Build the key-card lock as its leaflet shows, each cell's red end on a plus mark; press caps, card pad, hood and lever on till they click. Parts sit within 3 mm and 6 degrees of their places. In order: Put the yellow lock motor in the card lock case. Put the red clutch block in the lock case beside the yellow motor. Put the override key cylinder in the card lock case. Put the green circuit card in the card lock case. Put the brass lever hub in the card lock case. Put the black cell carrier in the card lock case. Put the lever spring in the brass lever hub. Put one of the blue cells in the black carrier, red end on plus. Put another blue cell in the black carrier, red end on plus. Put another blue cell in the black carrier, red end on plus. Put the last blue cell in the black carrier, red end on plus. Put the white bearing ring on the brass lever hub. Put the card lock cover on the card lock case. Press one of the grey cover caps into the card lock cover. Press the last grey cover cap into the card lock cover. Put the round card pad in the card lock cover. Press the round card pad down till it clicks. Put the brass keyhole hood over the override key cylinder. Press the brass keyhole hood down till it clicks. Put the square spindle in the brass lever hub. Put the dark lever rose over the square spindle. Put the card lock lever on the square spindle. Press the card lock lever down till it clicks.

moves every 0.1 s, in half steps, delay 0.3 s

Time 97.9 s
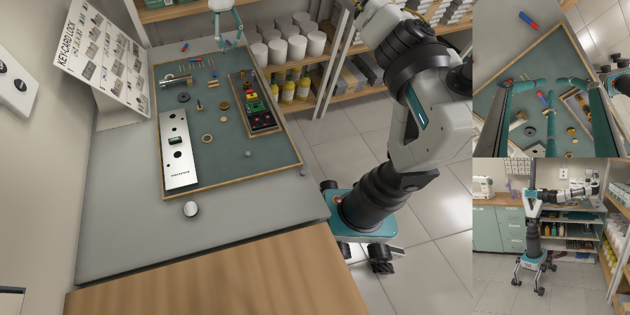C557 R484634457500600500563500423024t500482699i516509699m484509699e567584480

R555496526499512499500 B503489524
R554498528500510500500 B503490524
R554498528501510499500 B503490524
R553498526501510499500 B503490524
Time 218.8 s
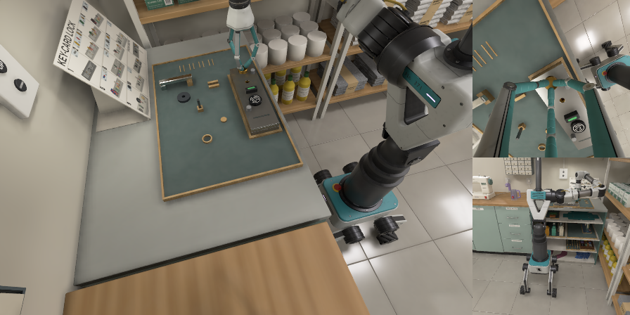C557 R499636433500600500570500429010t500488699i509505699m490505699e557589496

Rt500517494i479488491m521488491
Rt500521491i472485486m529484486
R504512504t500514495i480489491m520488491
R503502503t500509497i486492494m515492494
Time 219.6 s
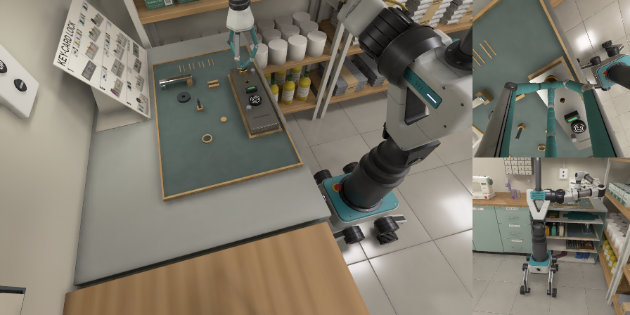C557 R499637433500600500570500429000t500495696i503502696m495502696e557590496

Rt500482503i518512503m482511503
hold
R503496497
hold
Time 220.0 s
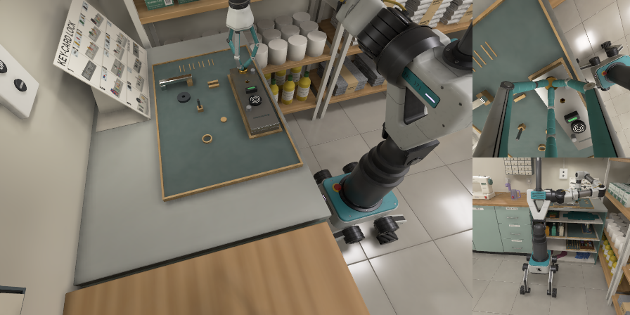C557 R499637434500600500570500429018t500482698i512507698m488507698e557590496

R503498497i501500500
R501506499
R501514499t500503500i498498500m503499500
R503512500t500505500i496497500m505498500
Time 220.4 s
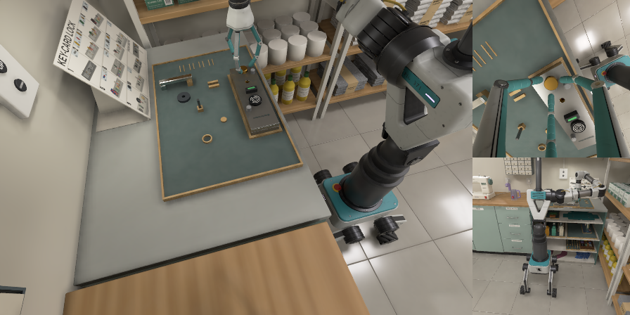C557 R500636433500600500570500429042t500473699i523514699m476513700e557590496

R504506499t500505500i496498500
Rt500505500i496498500m504497500
Rt500501500i496498500m504497500
Ri496498500m500499500
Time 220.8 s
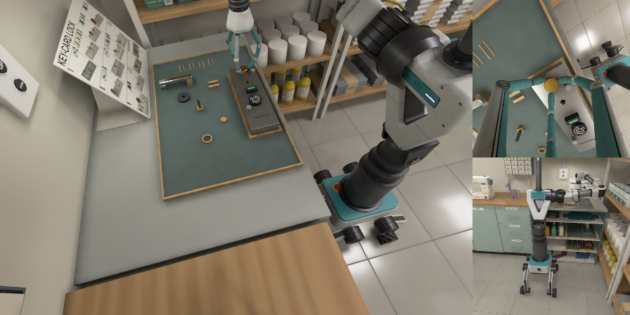C557 R499638433500600500570500429034t500477699i521512699m480512700e558590496

Rt500505499i496498499m504498499
Rt500508498i494496498m508496498
Rt500507498i495497498m507497498
R501492499t500506498
R503488497m506496498
Ri494496498
R503492497m507495498
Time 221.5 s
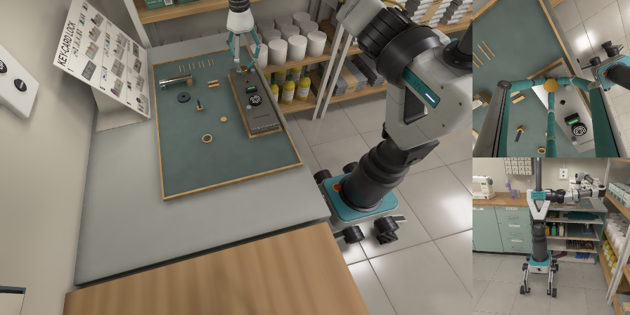C557 R500639433500600500570500429030t500478700i518511700m482511700e558590496

Ri494497498m506497498
Rt500504500i495498499m505498499
Rt500503500
hold
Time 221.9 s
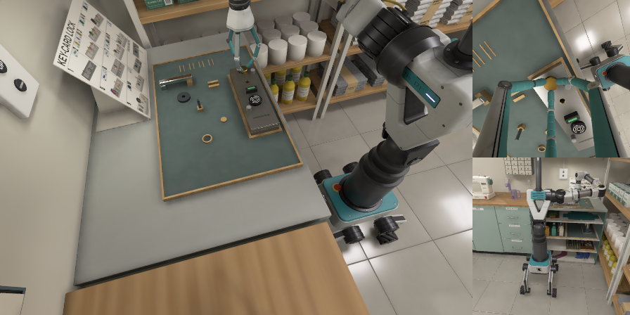C557 R500637433500600500570500429022t500482698i515508698m485508699e557590496

Rt500501500i498499499m502499499
Rt500496500i502501500m498501500
Rt500493501i505503501m495503501
Rt500493501m494504501
Rt500495501i504503501m495503501
R503494497t500502500i498499500m503499500
R501480496t500504500i496498500
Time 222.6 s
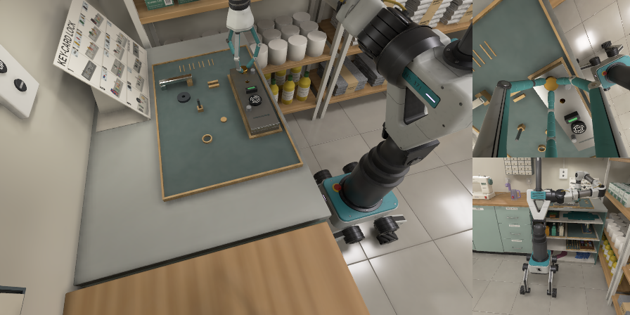C557 R499637433500600500570500429030t500478699i518510699m482510699e557590496

R496466493500502500500t500505500m504498500
R477458475500510500500t500503499i496498499m503498499e473466479
R456458454500522500500t500505499i493496498m507495498e454452466
R436468431501530501500t500500501i500500501m499500500e437440450
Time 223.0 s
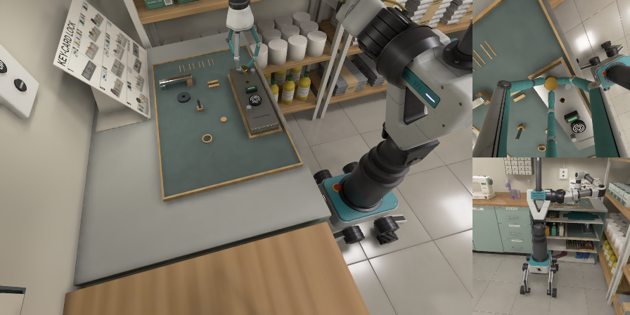C557 R499636433500600500570500429027t500480699i517510699m484510699e557590495

R426478421501536501500t500499501i502501501m498501501
R419486417501538501500
R417492416500538500500
R416498414499538501500
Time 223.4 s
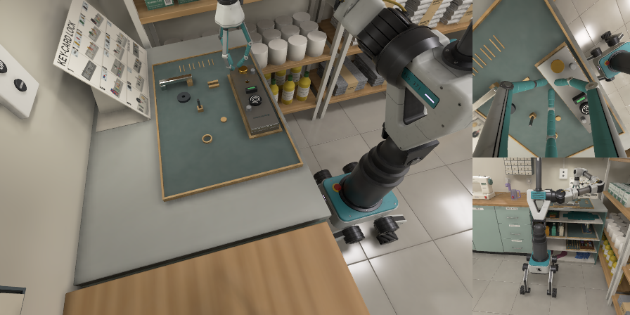C557 R491630425501600500560500420020t500482699i514508699m486508699e549582490

R419504414499538501500
R423510419500536503500
R430516426500534503500
R447522445500526503500e463492447
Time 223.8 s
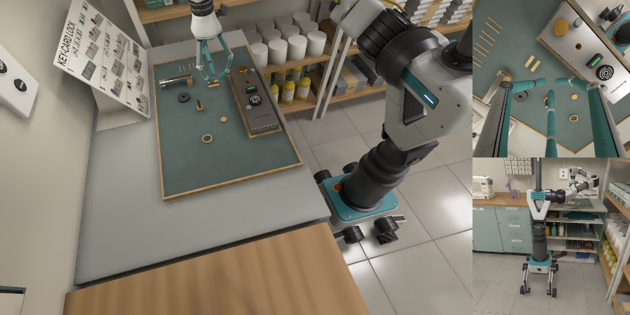C557 R475629410501600500539500408024t500482700i516509700m485509699e535573476

R467524465500516503500e477502469
R486516483499508501500e489504486
hold
hold
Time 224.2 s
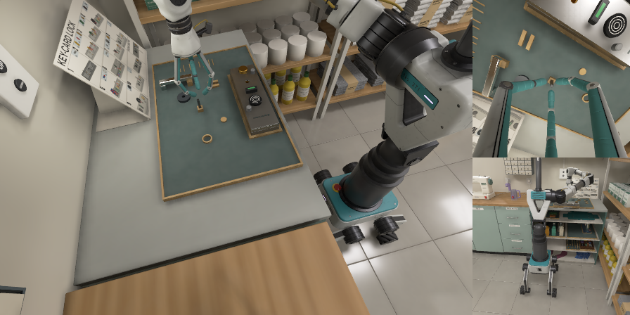C557 R463632398501600501521500402024t500482700i516509700m485509699e525570462

hold
hold
R504512499501496501500
R504526499501492501500
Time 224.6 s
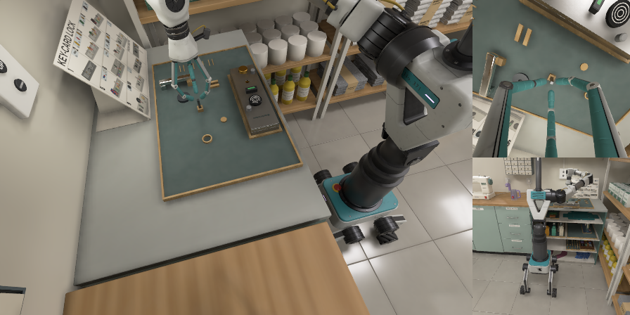C557 R462634396501600500518500402024t500482700i516509700m485509699e524570460

R504532499
R503528500
R503516500
hold
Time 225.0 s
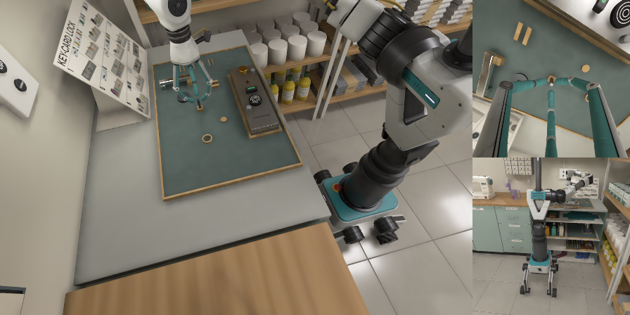C557 R462637396500600500521500402024t500482700i516509700m485509699e524571460

hold
Rt500503500i498499500m502499500
R503496497t500505500i496497500m504498500
Rt500505500m504498500
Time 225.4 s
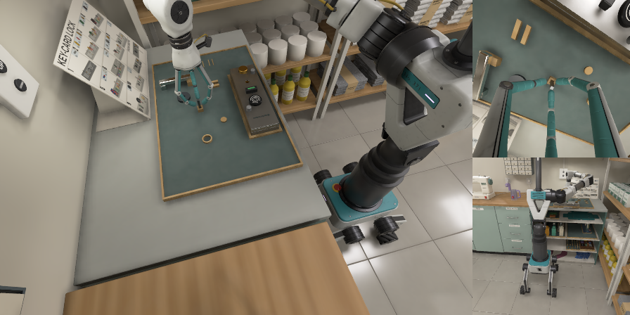C557 R462640396500600500522500402024t500482700i516509700m485509699e523572461

Rt500505500i496498500m504498500
Rt500505500i495498500m504497500
Rt500505500i495498500m504497500
Rt500505500i496497500m504497500
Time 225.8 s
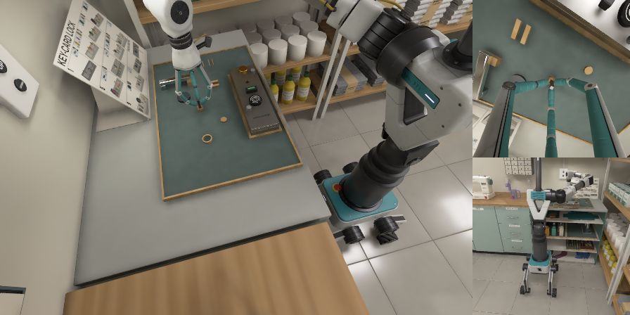C557 R462640396500600500522500402014t500487700i512506700m488507699e523572461

Rt500501500i500500499m501500500
Rt500504498i494497497m507497497
Ri493497497
Ri492497498m507497497
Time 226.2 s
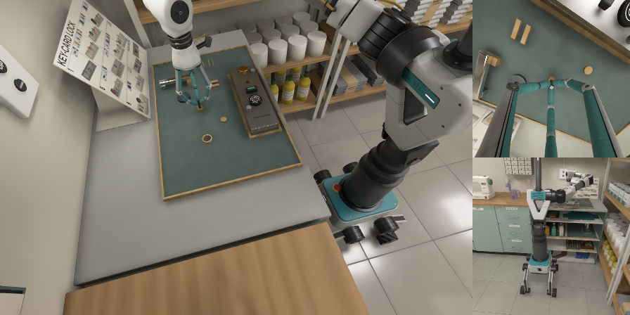C557 R462640396500600500522500402006t500492700i509505700m491505700e523572461

R503490500
R503480500i493498498
R501470499
R503466497
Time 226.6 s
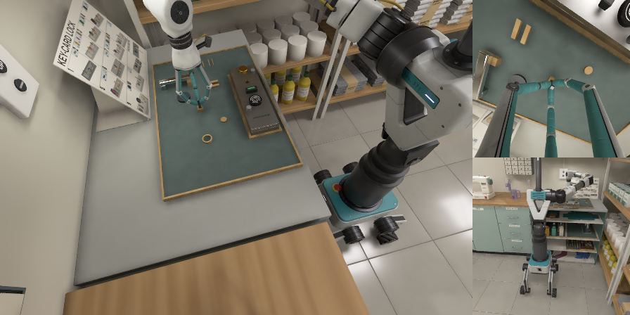C557 R462640396500600500522500402005t500493699i508504699m491504699e523572461

R503474497
hold
hold
hold
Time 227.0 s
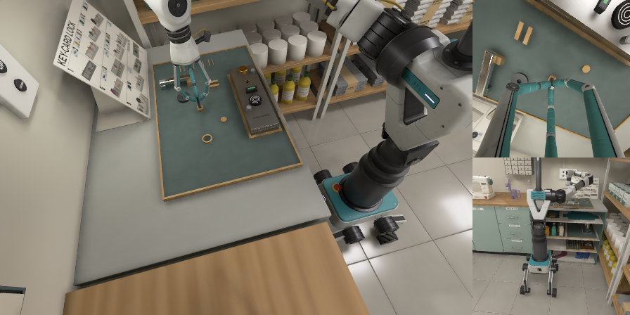C557 R462636396500600500522500402005t500493699i508504700m491504699e523571460

R507480501
R517462506
R541446521497498500500
R570446535
R592456549497498497500
